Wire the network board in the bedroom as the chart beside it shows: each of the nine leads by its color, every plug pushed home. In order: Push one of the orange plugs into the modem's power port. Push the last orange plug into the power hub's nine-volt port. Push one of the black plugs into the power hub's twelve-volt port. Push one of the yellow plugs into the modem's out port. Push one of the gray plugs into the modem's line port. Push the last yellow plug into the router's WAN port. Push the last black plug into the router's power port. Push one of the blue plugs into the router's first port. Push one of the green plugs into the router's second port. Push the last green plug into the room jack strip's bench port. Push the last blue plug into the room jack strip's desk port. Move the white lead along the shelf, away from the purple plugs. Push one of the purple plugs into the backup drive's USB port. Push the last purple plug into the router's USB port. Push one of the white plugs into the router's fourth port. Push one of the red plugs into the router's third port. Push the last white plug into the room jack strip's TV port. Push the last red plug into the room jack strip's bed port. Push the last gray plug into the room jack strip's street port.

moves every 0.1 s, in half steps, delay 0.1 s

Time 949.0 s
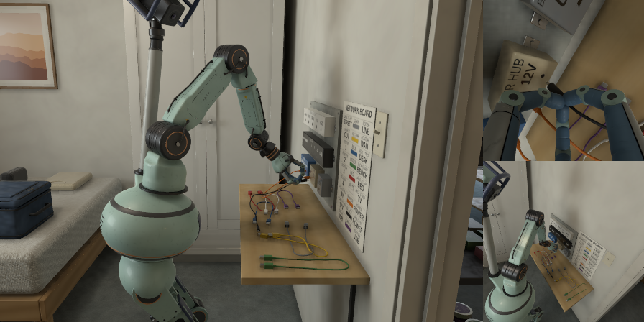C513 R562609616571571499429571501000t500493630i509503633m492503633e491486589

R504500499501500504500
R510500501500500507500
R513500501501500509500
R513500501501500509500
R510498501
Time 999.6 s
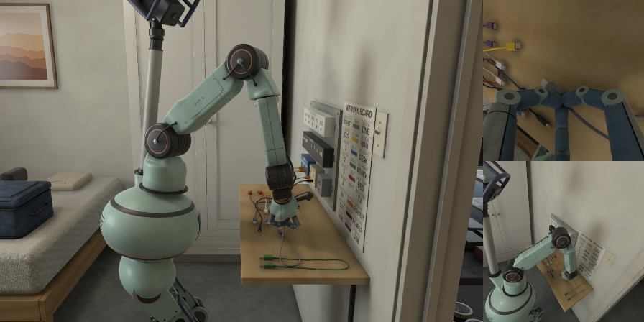C513 R540626542517583553474556421002t500490629i508502631m491502631e505492527

Rt500504499i489496493m512497493
R503490501500504500500i488496492m513496492
R511466502498516497500t500505498i487495491m514496491
R522436507496532493500t500506497i485494490m515495490
R531408511495546489500i484494488m515494488
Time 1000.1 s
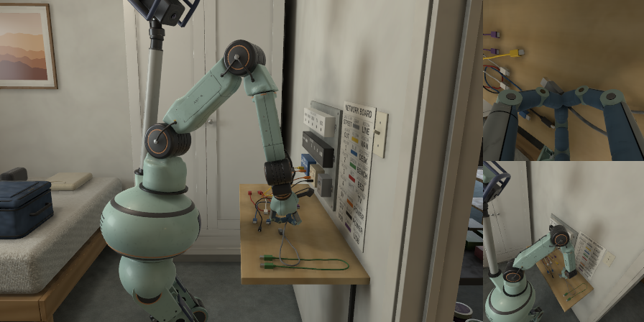C513 R542621542523583550468555423001t500491630i508502633m492502633e503489528

R535390510496554486500t500507495i483493487m516494487
R537384509497558485500t500508495i483493486m517493486
R536382507498558482500t500509494i482493485m518493485
R535380506500556481500i481492485
R531382503501552483500i481492484m519492484
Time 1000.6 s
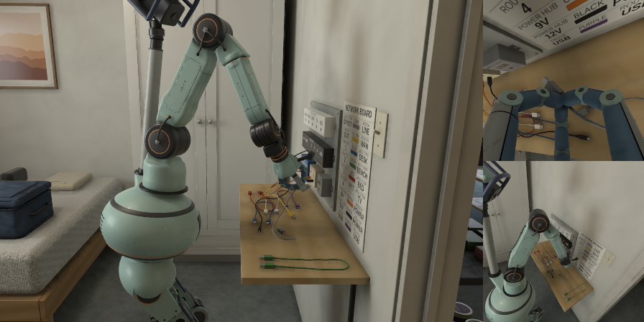C513 R553591543555579527441559445001t500491630i508502633m492501633e478469544

R527378504501552483500t500510493i480491483m520492483
R523378502498548482500
R520378501496546483500
R518376498495544482500
R514374496497542481500
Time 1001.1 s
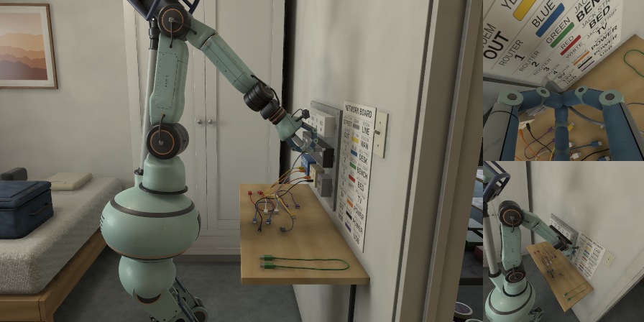C513 R560558543572569496433569474000t500491631i507502633m492501633e449461555

R507376496498542482500
R502374496500544481500
R492376496501544480500
R482380495504540481500
R472380494505538482500
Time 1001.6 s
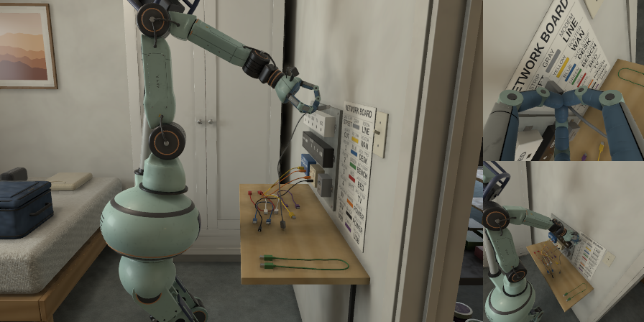C513 R560524541576556466440580499000t500491631i507502633m492501633e432460552

R462380494508534483500
R454388492511528483500
R442390493512522482500
R452410510510514486500
R480438547507506496500
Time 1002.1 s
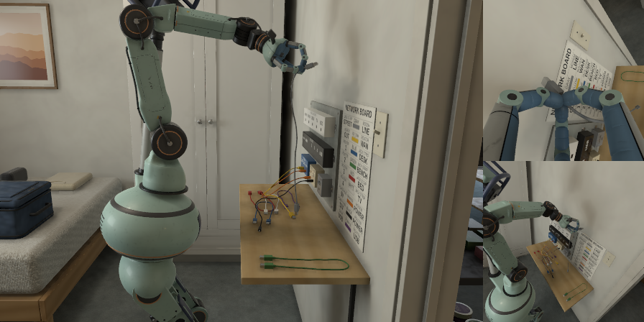C513 R547493540573548452457587522000t500491631i507502633m492501633e419462546

R510468584505498504500
R525492610502490511500
R522502620501484512500
R511504622500480507500
R501502624502478503500
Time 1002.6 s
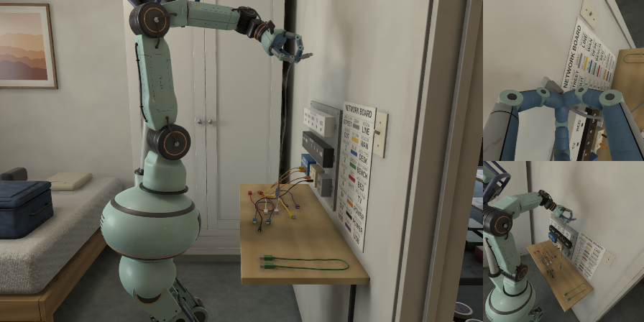C513 R549487565573554458451584522000t500491631i507502633m492502633e430461541

R494500624502476503500
R490500626502474503500
R486500624504472502500
R483500626503472501500
R480500626503472501500
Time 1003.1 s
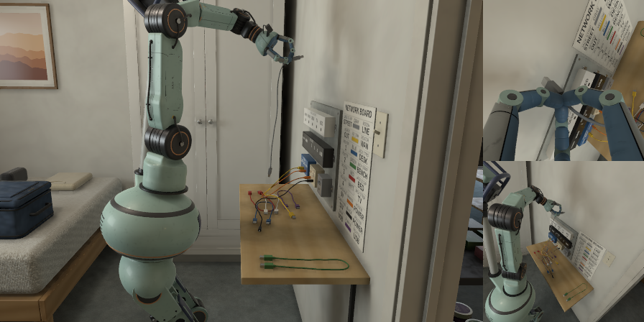C513 R545487599579556476445583513000t500491631i507502633m492502633e442460544

R477500625502472499500
R477500625502474499500
R476502624501474497500
R475502622502474496500
R472502624502474496500
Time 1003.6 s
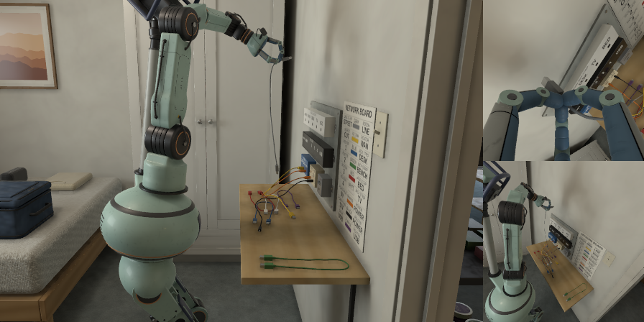C513 R539486632583556495444583501000t500491631i507502633m492502633e450461555

R472502624501474494500
R472502617502476492500
R473502611502478492500
R475502600503480493500
R476502590501480494500
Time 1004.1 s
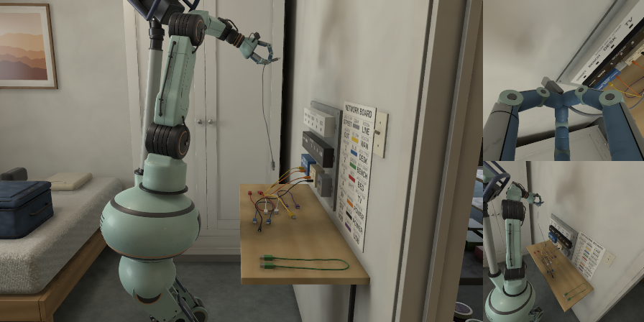C513 R531486663585551513449586492000t500491631i507502633m492502633e455463570

R480502578501482494500
R480500568503486493500
R484500556503488493500
R487500545502490496500
R492500534501492497500
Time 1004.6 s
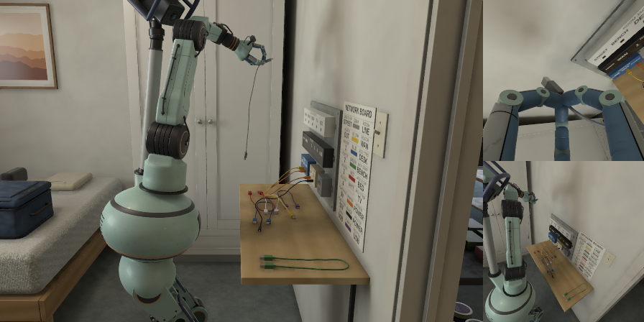C513 R526486683585547525455588487000t500491631i507502633m492502633e455467582

R492500524501494497500
R494500516
hold
hold
hold
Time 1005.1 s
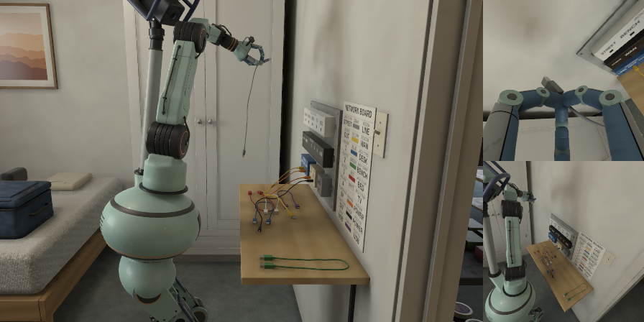C513 R524486687585546527457589486000t500491631i507502633m492502633e455468585

hold
hold
hold
hold
hold
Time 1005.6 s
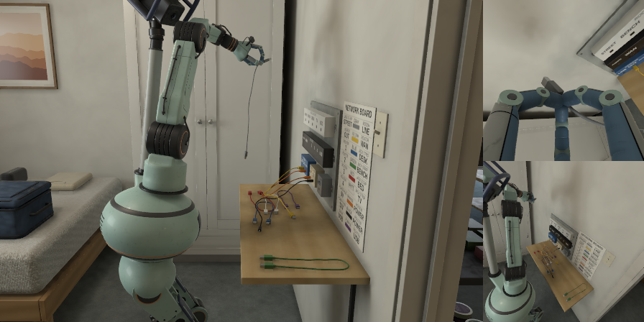C513 R524486687585546528457589486000t500491631i507502633m492502633e455468585

hold
hold
hold
hold
hold
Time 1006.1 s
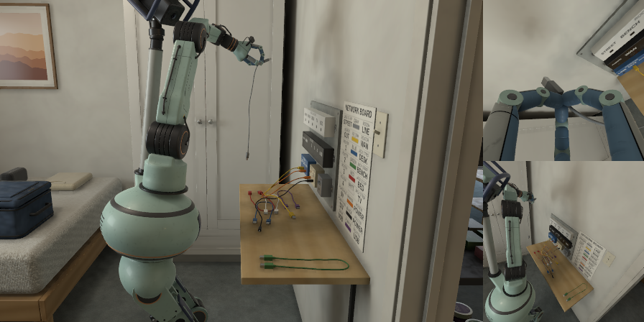C513 R524486687585546528457589486000t500491631i507502633m492502633e455468585

hold
hold
hold
hold
hold
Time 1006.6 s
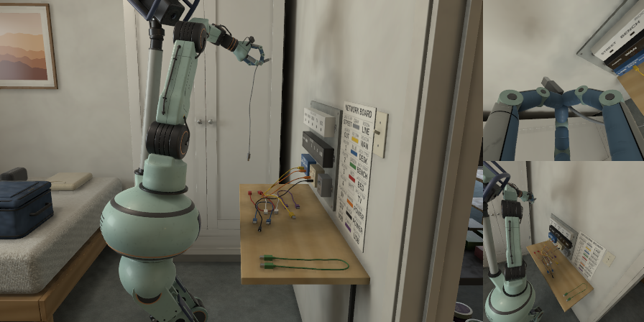C513 R524486687585546528457589486000t500491631i507502633m492502633e455468585

hold
hold
hold
hold
hold
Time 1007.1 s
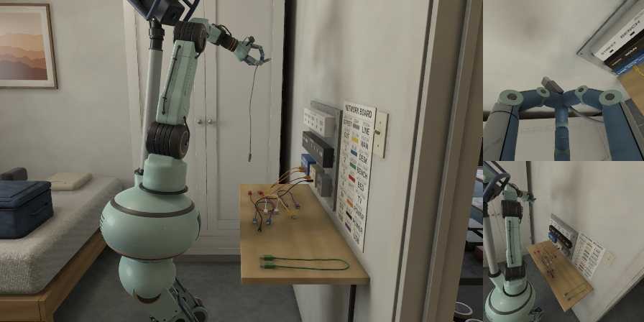C513 R524486687585546528457589486000t500491631i507502633m492502633e455468585

hold
hold
hold
hold
hold
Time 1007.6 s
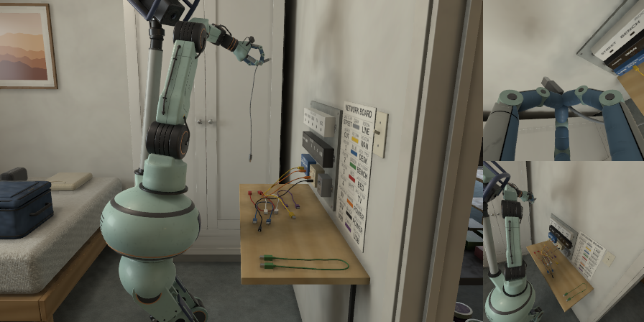C513 R524486687585546528457589486000t500491631i507502633m492502633e455468585

hold
hold
hold
hold
hold
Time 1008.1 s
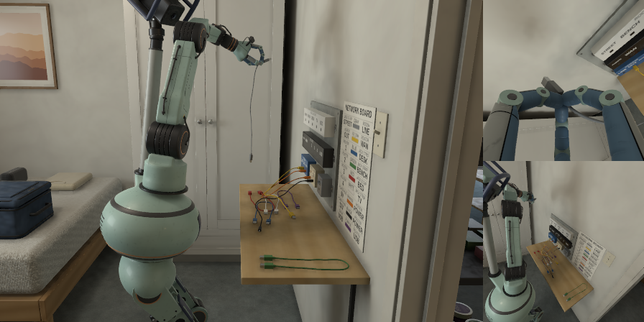C513 R524486687585546528457589486000t500491631i507502633m492502633e455468585

hold
hold
hold
hold
hold
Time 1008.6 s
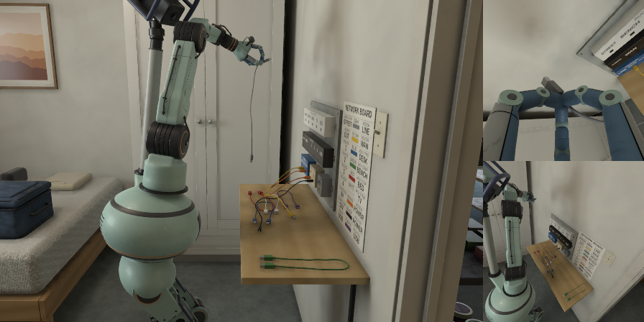C513 R524486687585546528457589486000t500491631i507502633m492502633e455468585

hold
hold
hold
hold
hold
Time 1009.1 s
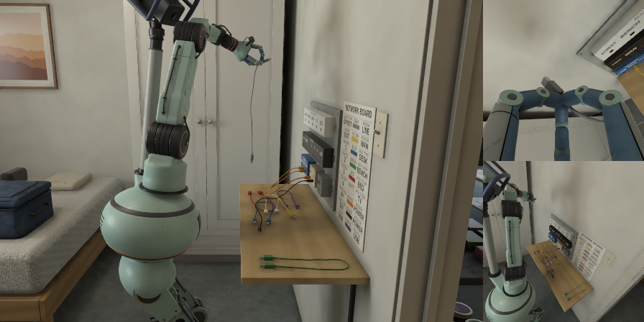C513 R524486687585546528457589486000t500491631i507502633m492502633e455468585

hold
hold
hold
hold
hold
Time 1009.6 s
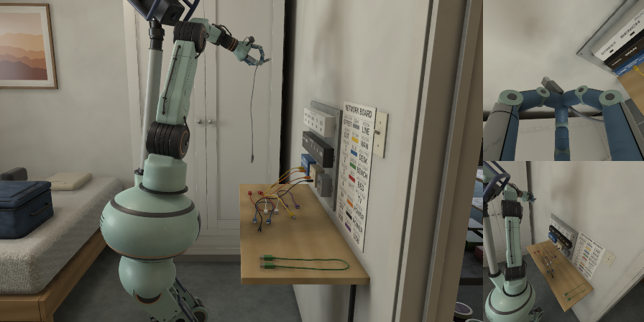C513 R524486687585546528457589486000t500491631i507502633m492502633e455468585

hold
hold
hold
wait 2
R502524506
R504554514
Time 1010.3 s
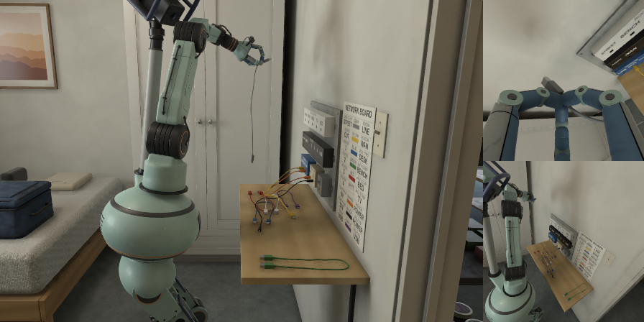C513 R524486687585546528457589486000t500491631i507502633m492502633e455468585

R506584520
R507604522
R506618513
R501618497
R494602466
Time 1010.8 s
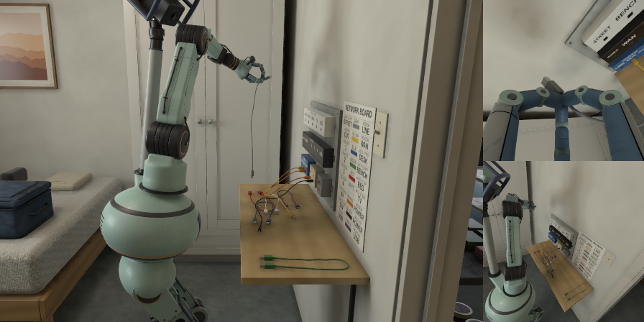C513 R526510692585546527457589486000t500491631i507502633m492502633e457470589

R488592438
R487586422
R487590420
R489590421
R489592421
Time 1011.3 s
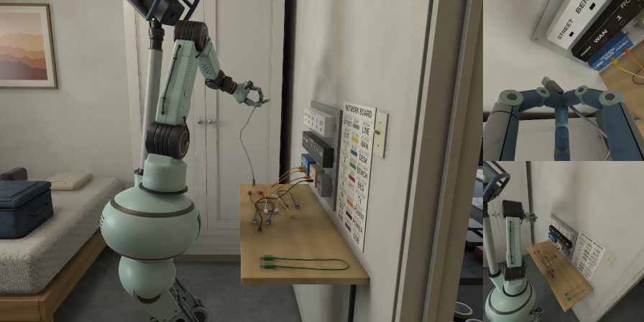C513 R523535676585545528457589486000t500491631i507502633m492501633e456467582

R494594425
R497598427
R500600431
R502598438499502503500
R512594475497506509500
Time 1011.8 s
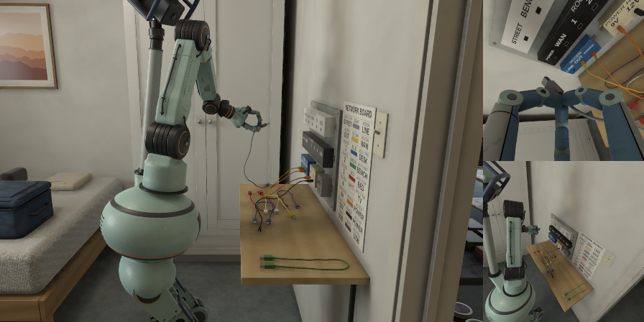C513 R521561656585545528457589486000t500491631i507502633m492502633e458467581

R524582522494510516500
R535574561494514521500
R539562580494514521500
R539558584495514522500
R539558584497512521500
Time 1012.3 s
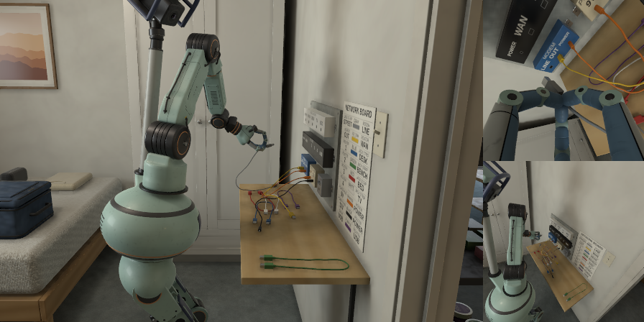C513 R528583662580557518444582487000t500491631i507502633m492501633e466478599

R541556581498510518500
R545556578499510517500
R550556565502510518500
R561556548501512516500
R578552520500514514500
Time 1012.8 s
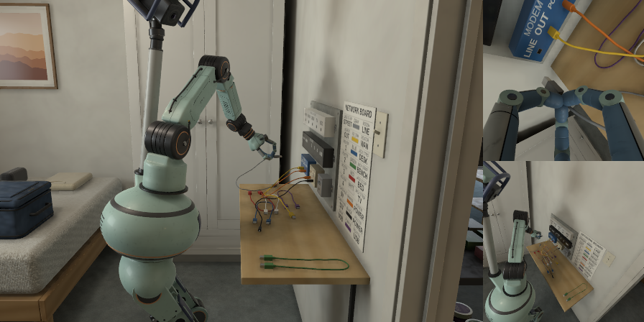C513 R540599683570571508429570493000t500491631i507502633m492501633e475496616

R590546495499516513500
R576526488498510508500
R555508492
R527500497t500509494i481492485m518493485
R509500499t500507495i484494488m515494488
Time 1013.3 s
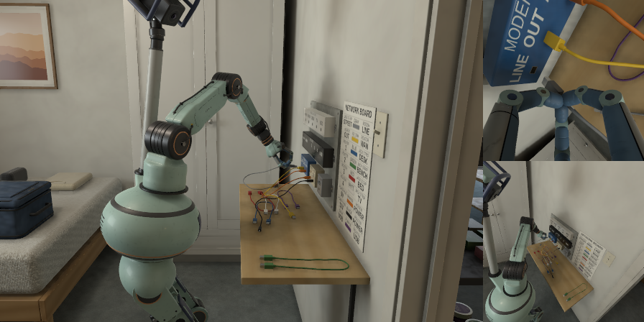C513 R559609684563578500422563500000t500491631i507502633m492501633e486511620

hold
Rm516494488
hold
hold
Rt500507495
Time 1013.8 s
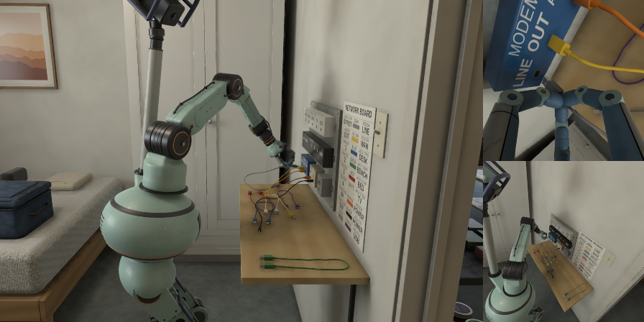C513 R560609683563578500422563500000t500491631i507502634m492501634e487511620

hold
hold
hold
Ri484493488
hold
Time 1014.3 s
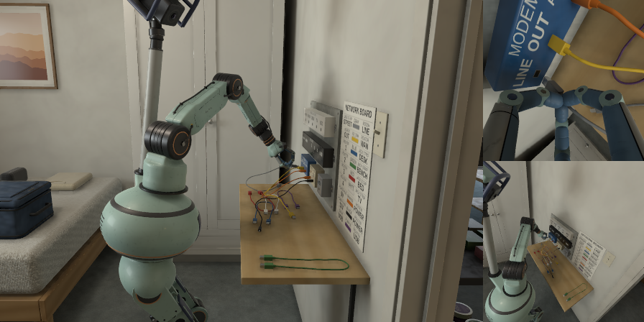C513 R560609683563578500422563500000t500491631i507502634m492501634e487511620

hold
hold
hold
hold
hold
